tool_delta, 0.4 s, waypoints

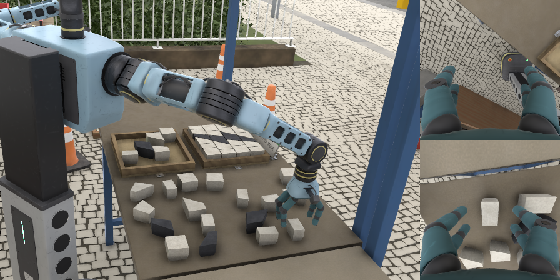R 298 747 1078, 0 100 0, -98 0 -20, 76, tips 19 -46 131, 19 46 131, -19 46 131, -19 -46 131. L -499 556 1768, 0 100 0, 80 0 -60, 112, tips 19 66 131, 19 -66 131, -19 -66 131, -19 66 131. Base. Camera 1646, 3 44 90, 100 -7 0

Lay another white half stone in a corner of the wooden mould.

R501500520500500500462t500521500i500480500m500480500r500520500 L500500500 B500500500
